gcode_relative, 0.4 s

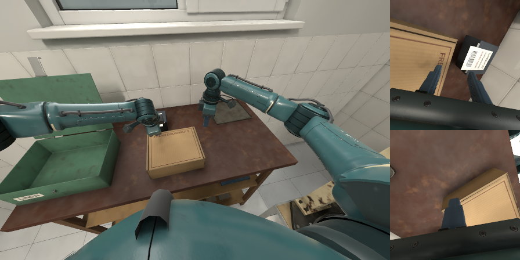R 532 -165 149, 0 11 -99, -94 33 4, 0. L 576 61 134, 53 0 -85, 84 10 53, 52. Base. Head -13 45. Camera 109 -18 554, 69 -16 -71, -22 -97 0

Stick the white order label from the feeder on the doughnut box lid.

T2 G91 G1 X37.9 Y8.7 Z-2.0 A3.5 B-10.4 C-4.6 S68.8
